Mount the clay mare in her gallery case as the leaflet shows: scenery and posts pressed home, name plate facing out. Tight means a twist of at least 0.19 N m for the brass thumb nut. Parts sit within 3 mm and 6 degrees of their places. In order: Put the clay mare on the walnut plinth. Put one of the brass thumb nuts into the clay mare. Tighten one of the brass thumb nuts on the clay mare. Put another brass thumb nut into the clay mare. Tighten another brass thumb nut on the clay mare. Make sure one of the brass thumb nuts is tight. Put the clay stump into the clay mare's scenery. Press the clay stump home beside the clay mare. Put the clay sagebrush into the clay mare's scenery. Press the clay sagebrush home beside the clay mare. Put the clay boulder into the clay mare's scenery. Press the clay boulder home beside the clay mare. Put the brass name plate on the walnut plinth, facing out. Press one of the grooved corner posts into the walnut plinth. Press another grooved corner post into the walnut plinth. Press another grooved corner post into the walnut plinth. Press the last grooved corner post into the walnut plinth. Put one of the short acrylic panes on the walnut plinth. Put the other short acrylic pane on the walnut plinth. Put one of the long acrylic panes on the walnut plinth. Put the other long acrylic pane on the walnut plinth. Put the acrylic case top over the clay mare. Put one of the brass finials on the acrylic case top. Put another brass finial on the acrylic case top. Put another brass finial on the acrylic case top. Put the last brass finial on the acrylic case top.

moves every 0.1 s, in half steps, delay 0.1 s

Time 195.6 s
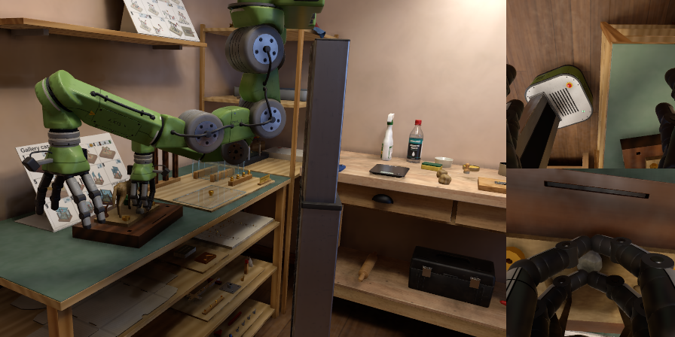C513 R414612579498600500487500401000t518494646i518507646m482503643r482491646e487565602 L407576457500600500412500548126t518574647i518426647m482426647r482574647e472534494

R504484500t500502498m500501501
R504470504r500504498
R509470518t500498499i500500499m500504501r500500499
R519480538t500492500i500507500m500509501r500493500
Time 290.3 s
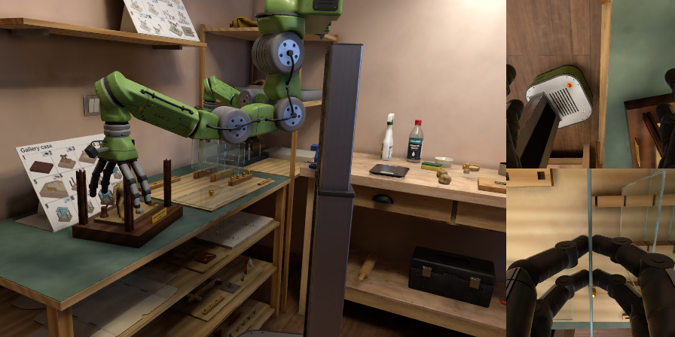C513 R447578734488599505548502588000t518494646i518507646m482506646r482494646e504528673 L423576491501600500413500549126t518574647i518426647m482426647r482574647e488534527

R466456401504496498500
R459454400504494500500
R454456402507492501500
R451458406509492500500
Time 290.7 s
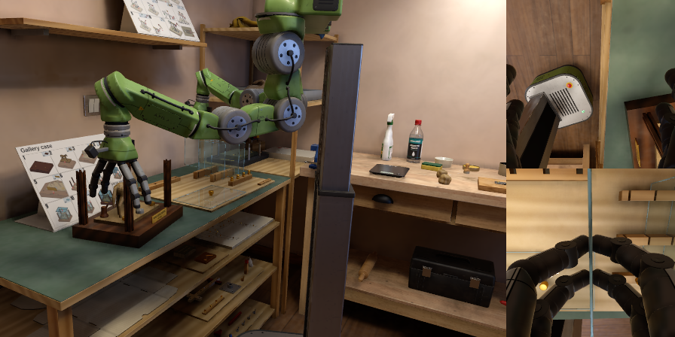C513 R441569715488599508545499589000t518494646i518507646m482506646r482494646e506526662 L423576491501600500413500549126t518574647i518426647m482426647r482574647e488534527

R446458409510492502500
R442458411508492503500
R442458411506490504500
R440458411504490504500
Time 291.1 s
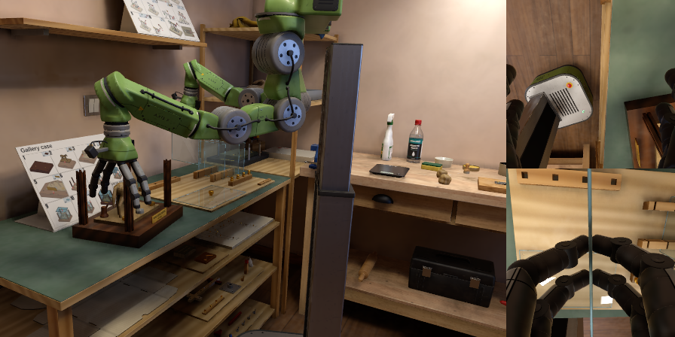C513 R429561696486598514540492591000t518494646i518507646m482506646r482494646e503525655 L423576491501600500413500549126t518574647i518426647m482426647r482574647e488534527

R440460411503492505500
R440460411500492504500
R443460412498492501500
R446460411495494498500
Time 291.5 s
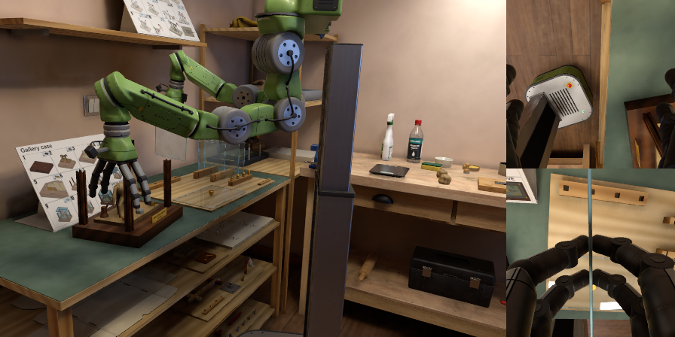C513 R416552677483597516535491593000t518494646i518507646m482506646r482494646e496522650 L423576491501600500413500549126t518574647i518426647m482426647r482574647e488534527

R450460409490496498500
R454460407490496498500
R463464402490494498500
R473464397492494497500
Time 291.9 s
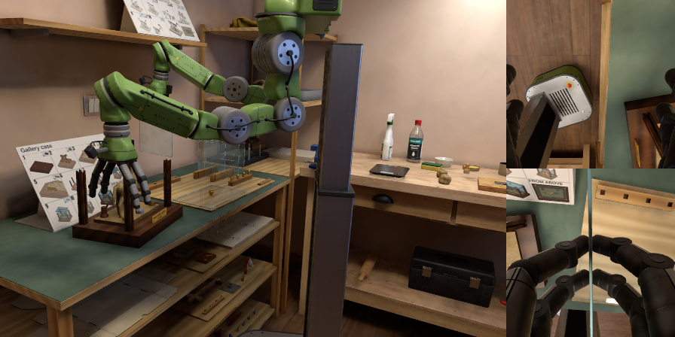C513 R406545657485598511531494595000t518494646i518507646m482506646r482494646e486514645 L423576491501600500413500549126t518574647i518426647m482426647r482574647e488534527

R487466393491496496500
R498470394492496497500
R513476395495496498500
R522480400
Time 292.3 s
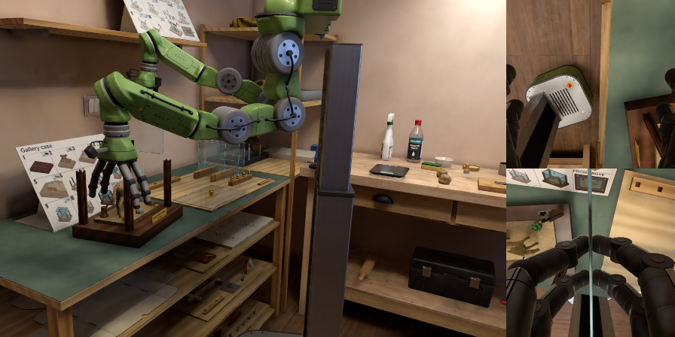C513 R402538635487599506528498596000t518494646i518507646m482506646r482494646e480507638 L423576491501600500413500549126t518574647i518426647m482426647r482574647e488534527

R526486418
R526492436
R522500458497500499500
R515502477
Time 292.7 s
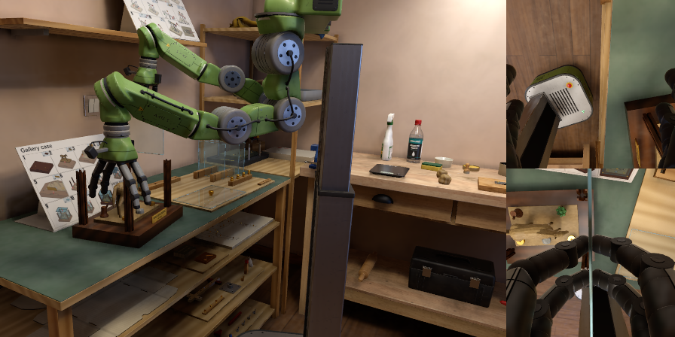C513 R407535615487599504527499596000t518494646i518507646m482506646r482494646e483506630 L423576491501600500413500549126t518574647i518426647m482426647r482574647e488534527

R508502494
hold
hold
hold
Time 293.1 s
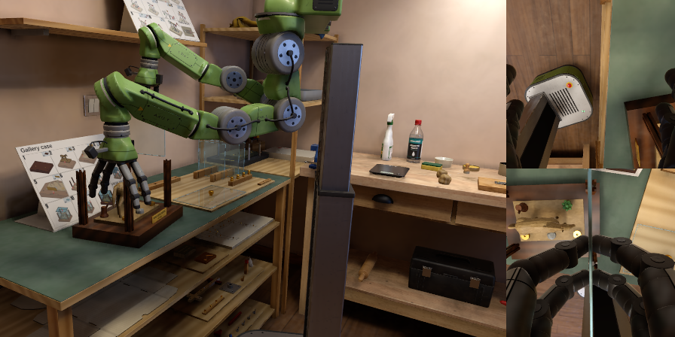C513 R408536613488599504527500596000t518494646i518507646m482506646r482494646e484506629 L423576491501600500413500549126t518574647i518426647m482426647r482574647e488534527

hold
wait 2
R504500504
Re490512498
hold
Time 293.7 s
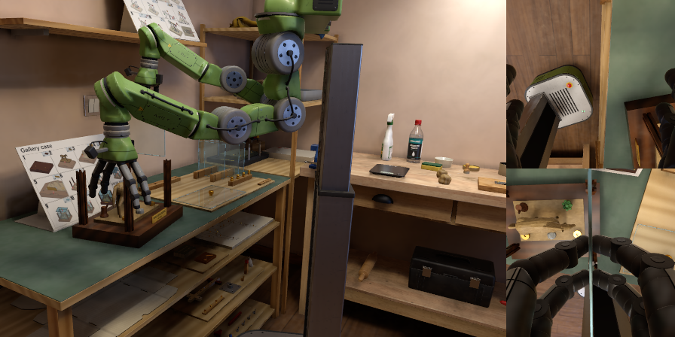C513 R408536613488599504527500596000t518494646i518507646m482506646r482494646e484506629 L423576491501600500413500549126t518574647i518426647m482426647r482574647e488534527

hold
hold
R502498504499498498500
R500500504500498496500
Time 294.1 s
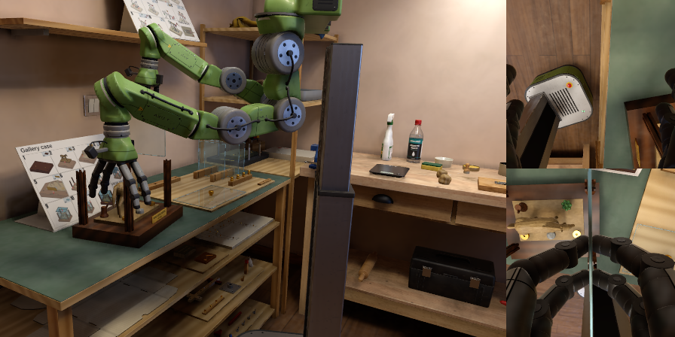C513 R408536613488599504527500596000t518494646i518507646m482506646r482494646e483507630 L423576491501600500413500549126t518574647i518426647m482426647r482574647e488534527

R498504505499498494500
R498508505497498495500
R500508504
R502508504
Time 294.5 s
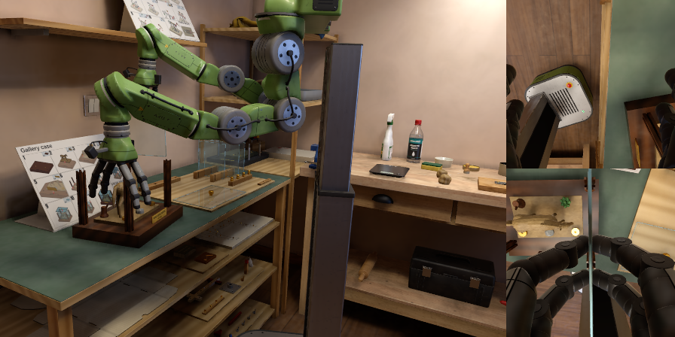C513 R407537614492600503525499597000t518494646i518507646m482506646r482494646e481506630 L423576491501600500413500549126t518574647i518426647m482426647r482574647e488534527

R504508503
R505510502
R505510502
R504508503
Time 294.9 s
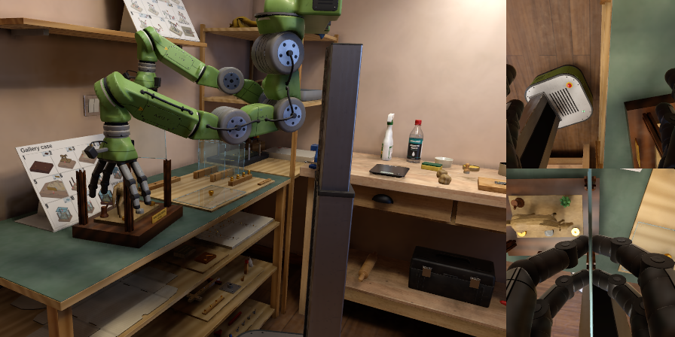C513 R407539614492600502525500597000t518494646i518507646m482506646r482494646e481507630 L423576491501600500413500549126t518574647i518426647m482426647r482574647e488534527

R502510504
R502510504
R501508502
R501506502
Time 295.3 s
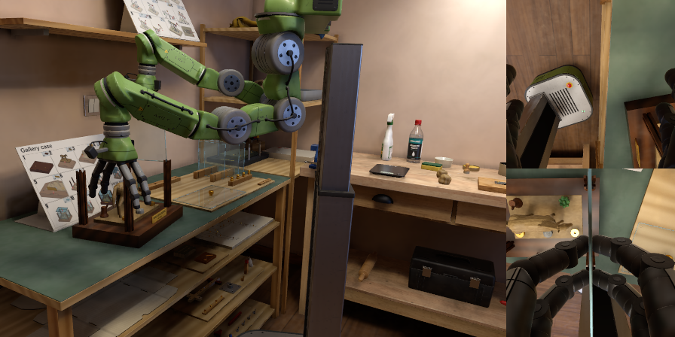C513 R407542614492600503525499597000t518494646i518507646m482506646r482494646e482509630 L423576491501600500413500549126t518574647i518426647m482426647r482574647e488534527

R501504502
R502502504
R502502504501500502500
R505504502502500504500
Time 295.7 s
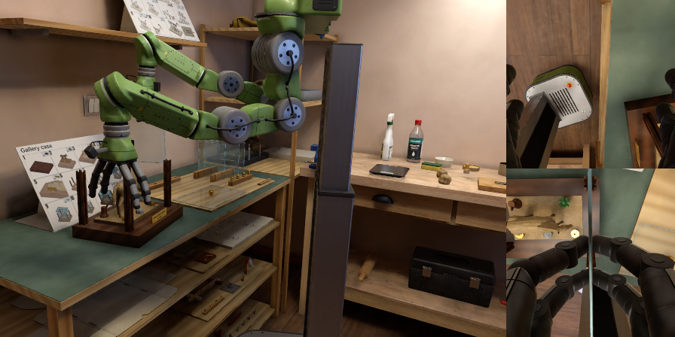C513 R407543614492600502525500597000t518494646i518507646m482506646r482494646e481510630 L423576491501600500413500549126t518574647i518426647m482426647r482574647e488534527

R509504500
R509504500500500504500
R509504500500500504500
R507506501
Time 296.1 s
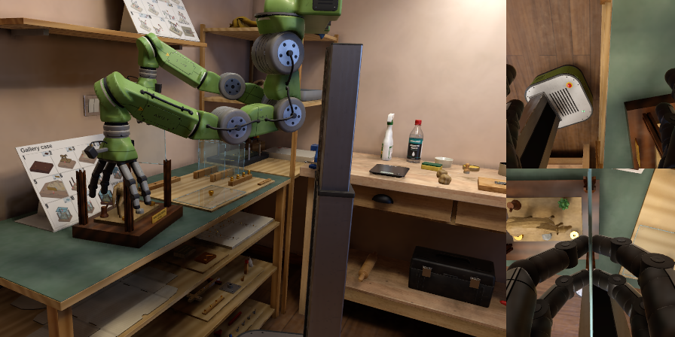C513 R408544614489599503525500597000t518494646i518507646m482506646r482494646e483513630 L423576491501600500413500549126t518574647i518426647m482426647r482574647e488534527

R507508501501500502500
R507510501
R507506501
hold
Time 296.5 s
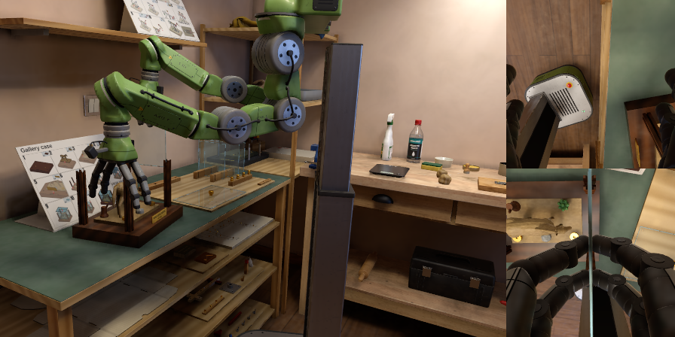C513 R408546614488599504525499597000t518494646i518507646m482506646r482494646e484515630 L423576491501600500413500549126t518574647i518426647m482426647r482574647e488534527

hold
hold
R504514503
R504534503
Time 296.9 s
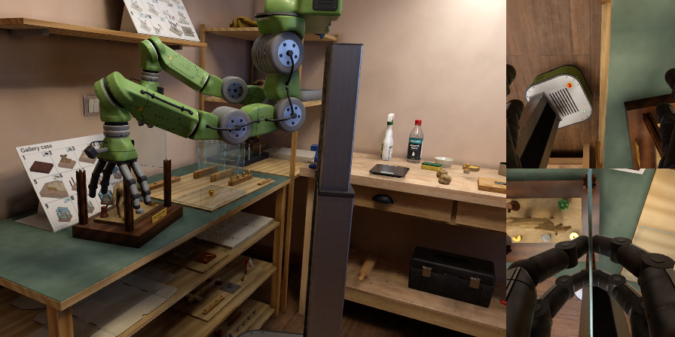C513 R409547614488599504525499597000t518494646i518507646m482506646r482494646e485516630 L423576491501600500413500549126t518574647i518426647m482426647r482574647e488534527

R504554503
R501564502
R504572503
R504572503
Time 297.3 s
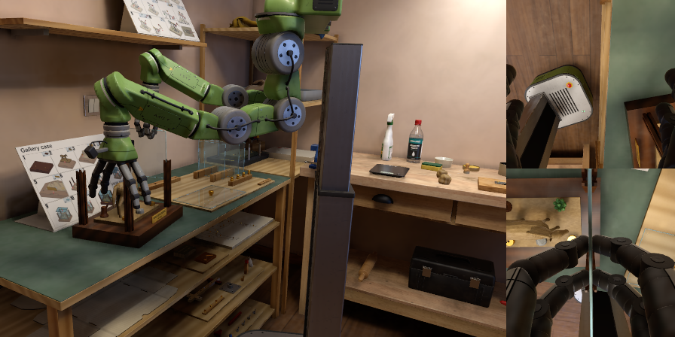C513 R409561614489599504525499597000t518494646i518507646m482506646r482494646e486525630 L423576491501600500413500549126t518574647i518426647m482426647r482574647e488534527

R504572503
R503570501
R504566503
R504558503
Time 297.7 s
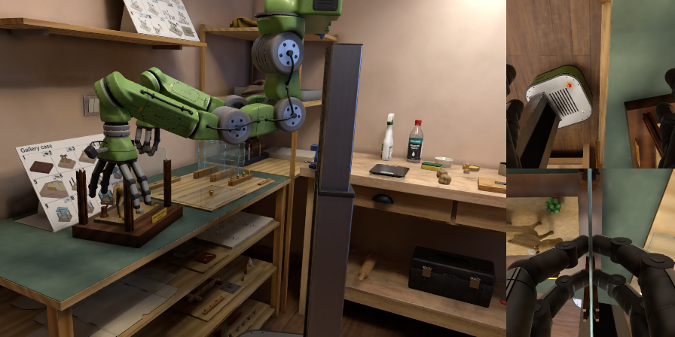C513 R409574614489599504525499597000t518494646i518507646m482506646r482494646e487532631 L423576491501600500413500549126t518574647i518426647m482426647r482574647e488534527

R504544503
R503528501t500516491i500477487m500476486r500524486
R503512501t500506497i500492496m500491496r500509496
Rt500499500i500501500m500501500r500499500
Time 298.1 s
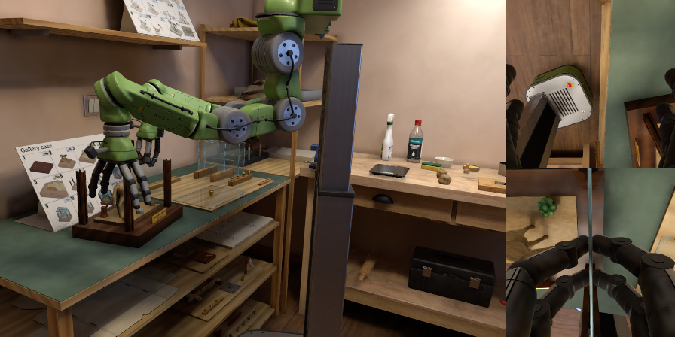C513 R409583614488599504525499597000t518494646i518507646m482506647r482493646e489538631 L423576491501600500413500549126t518574647i518426647m482426647r482574647e488534527

Rt500499500i500501500m500501500r500499500
Rt500498500i500501500m500501500r500499500
Rt500498500i500501500m500502500r500498500
Rt500497499i500503499m500503499r500497499
Rr500497499
Rt500498500i500502500m500503500
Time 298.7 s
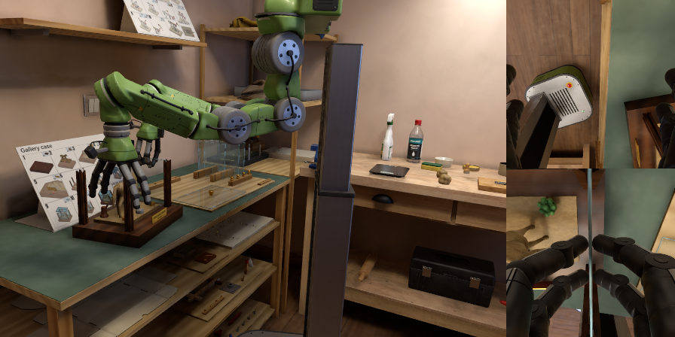C513 R409583614488599504525499597005t518490646i518510646m482510646r482490646e489538631 L423576491501600500413500549126t518574647i518426647m482426647r482574647e488534527

Rr500498501
Rt500499501i500501501
Rt500499501m500501500
hold
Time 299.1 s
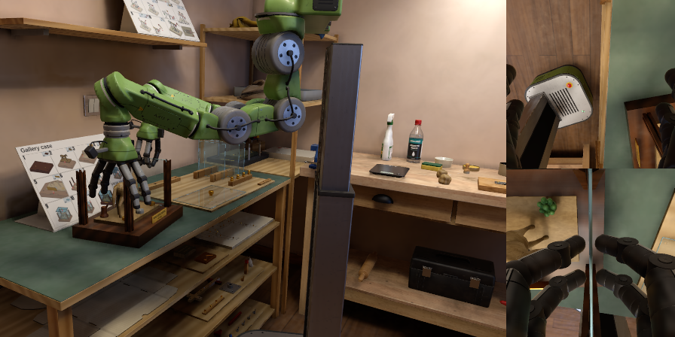C513 R409583614488599504525499597009t518487647i518513646m482513647r482487647e489538631 L423576491501600500413500549126t518574647i518426647m482426647r482574647e488534527

hold
R504480503
R504462503t500499500i500501500m500501500
R504454507
R506456517
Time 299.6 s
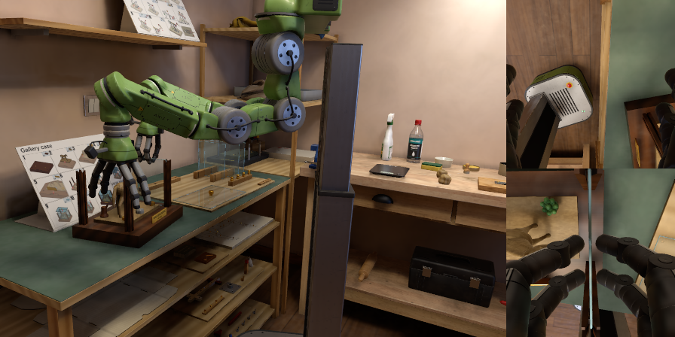C513 R409578614488599504525499597010t518487647i518513646m482513647r482487647e489536631 L423576491501600500413500549126t518574647i518426647m482426647r482574647e488534527

R514456542
R522458567500500500500
R530460588501502502500
R534462599502504504500
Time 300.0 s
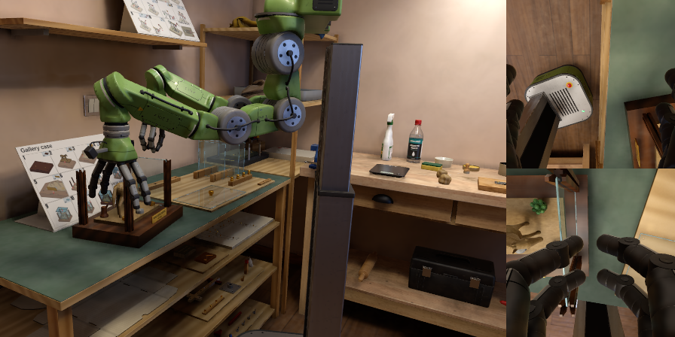C513 R411569624487599503525500597011t518486647i518513646m482514647r482487647e491533634 L423576491501600500413500549126t518574647i518426647m482426647r482574647e488534527

R537468606502504504500
R537474606504504503500
R537480606504506504500
R539484606504506504500
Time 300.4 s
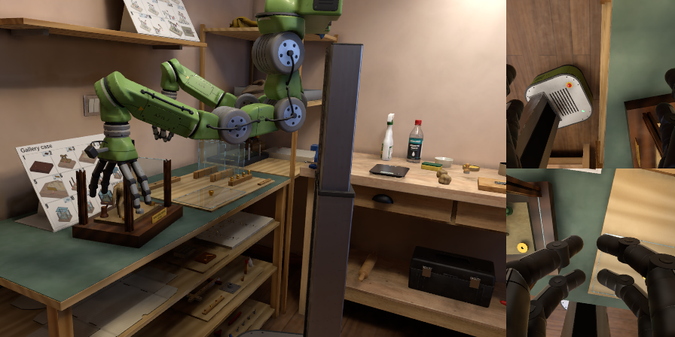C513 R419562648483598505529500596011t518486647i518513646m482514647r482487647e500531643 L423576491501600500413500549126t518574647i518426647m482426647r482574647e488534527

R542490606504506504500
R543494608504506504500
R543498608504508504500
R542500606503508505500
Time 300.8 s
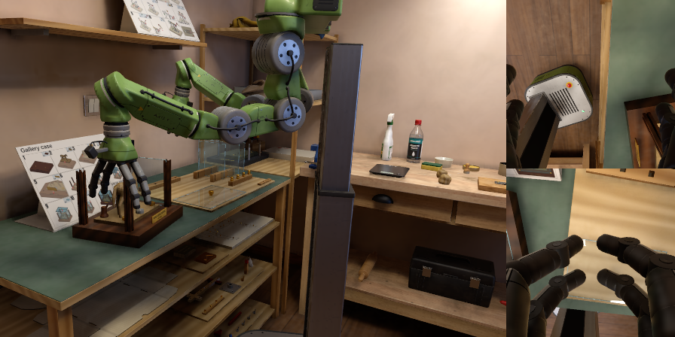C513 R426561668480598508532499595011t518486647i518513646m482514647r482487647e506532647 L423576491501600500413500549126t518574647i518426647m482426647r482574647e488534527

R542504606504508507500
R544508606504508507500
R544510606505508506500
R544512606504508504500
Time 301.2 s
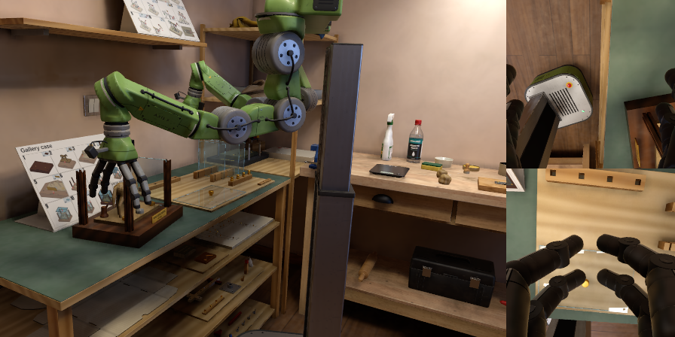C513 R434562690476596510538499593011t518486647i518513646m482514647r482487647e511534651 L423576491501600500413500549126t518574647i518426647m482426647r482574647e488534527

R543516604503506505500
R542520602504506507500
R542524602504508507500
R539524601504508507500
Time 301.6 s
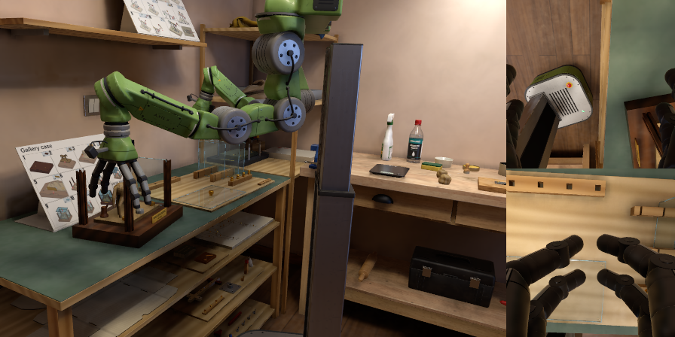C513 R442566712472595513542500591011t518486647i518513646m482514647r482487647e512536656 L423576491500600500413500549126t518574647i518426647m482426647r482574647e488534527

R539528601504508507500
R539530601505506506500
R537534598504506504500
R536534589504504504500
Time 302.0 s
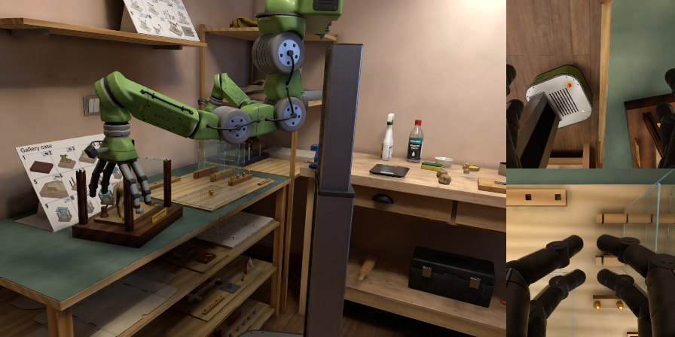C513 R449572733469594516546500589011t518486647i518513646m482514647r482487647e512539664 L423576491500600500413500549126t518574647i518426647m482426647r482574647e488534527

R529530575
R523524560504502503500
R515518539
R510512520
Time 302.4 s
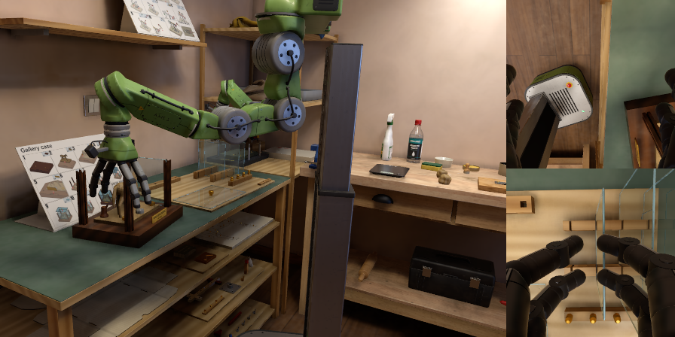C513 R454578748467593517548500588011t518486647i518513646m482514647r482487647e512540672 L423576491500600500413500549126t518574647i518426647m482426647r482574647e488534527

R504504507
R503500501
hold
hold
Re495518507
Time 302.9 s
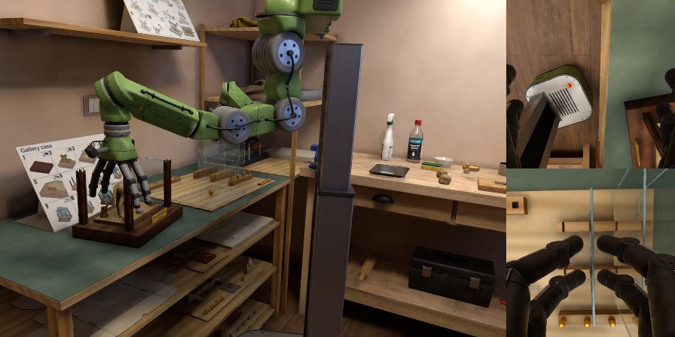C513 R455579750467593518548500588011t518486647i518513646m482514647r482487647e512540674 L423576491501600500413500549126t518574647i518426647m482426647r482574647e488534527

hold
hold
R504512500496502502500
R507524501495502503500
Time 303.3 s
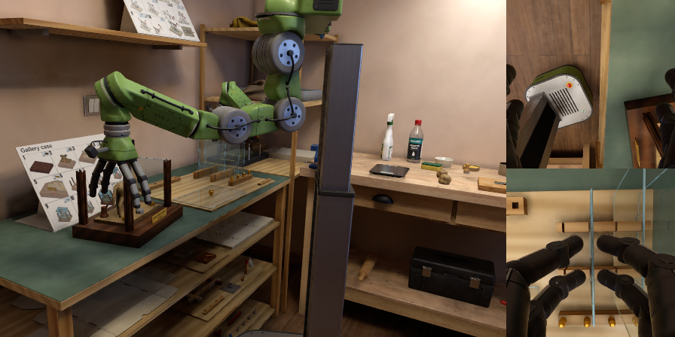C513 R455579750467593518548500588011t518486647i518513646m482514647r482487647e512541674 L423576491501600500413500549126t518574647i518426647m482426647r482574647e488534527

R506536499
R504540500498500501500
R504538498
R502526499
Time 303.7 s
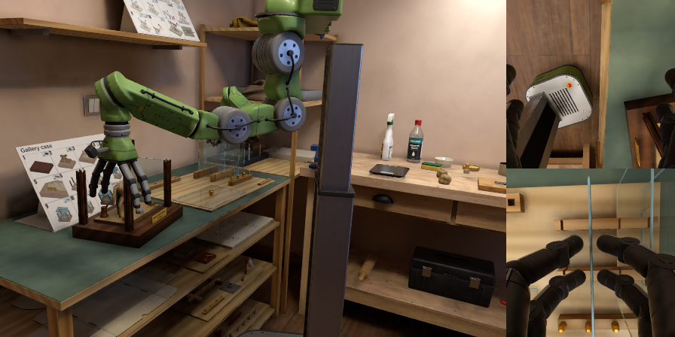C513 R455586750466593516549503587011t518486647i518513646m482514647r482487647e513543674 L423576491500600500413500549126t518574647i518426647m482426647r482574647e488534527

hold
R502502499
hold
Rt500506500i500496500m500495500r500506500
hold
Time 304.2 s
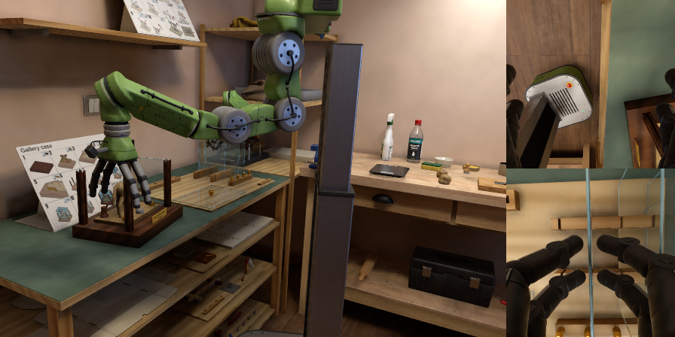C513 R455590750466593516548503587011t518486647i518513646m482514647r482487647e513544674 L423576491501600500413500549126t518574647i518426647m482426647r482574647e488534527

Rt500506500i500496500m500495500r500506500
Rt500505500i500495500m500495500r500505500
Rm500499500
Rt500502499i500499500m500497499r500503499
